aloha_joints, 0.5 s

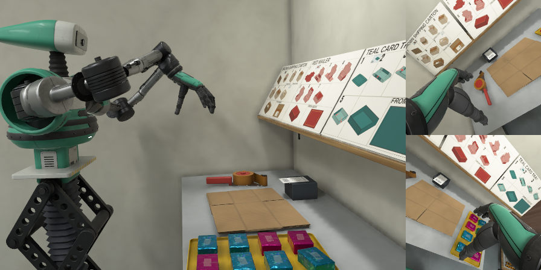R joints 101 34 -78 108 -113 94 -109, 477 -43 428, -1 0 -100, 100 0 -1, 96, tips 15 -12 123, 21 106 124, 4 106 125, -13 107 122, -28 104 102. L joints 37 68 -3 111 68 -94 20, 458 388 422, 0 0 -100, -100 0 0, 96, tips 15 12 123, 21 -106 124, 4 -106 125, -13 -107 122, -28 -104 102. Torso joints 367. Base. Camera 503 -1198 503, 0 99 -14, 100 -1 -6
[0.644, 1.194, -0.048, 1.933, 1.194, -1.636, 0.354, 1.00, 0.015, 0.012, 0.123, 0.021, -0.106, 0.124, 0.004, -0.106, 0.125, -0.013, -0.107, 0.122, -0.028, -0.104, 0.102, 1.759, 0.589, -1.355, 1.891, -1.965, 1.635, -1.896, 1.00, 0.015, -0.012, 0.123, 0.021, 0.106, 0.124, 0.004, 0.106, 0.125, -0.013, 0.107, 0.122, -0.028, 0.104, 0.102, 0.367, 0.000, 0.000, 0.000]

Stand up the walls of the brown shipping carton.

[0.631, 1.199, -0.034, 1.938, 1.200, -1.634, 0.354, 1.00, 0.015, 0.012, 0.123, 0.021, -0.106, 0.124, 0.004, -0.106, 0.125, -0.013, -0.107, 0.122, -0.028, -0.104, 0.102, 1.761, 0.588, -1.354, 1.896, -1.964, 1.639, -1.891, 1.00, 0.015, -0.012, 0.123, 0.021, 0.106, 0.124, 0.004, 0.106, 0.125, -0.013, 0.107, 0.122, -0.028, 0.104, 0.102, 0.367, 0.027, -0.017, 0.015]
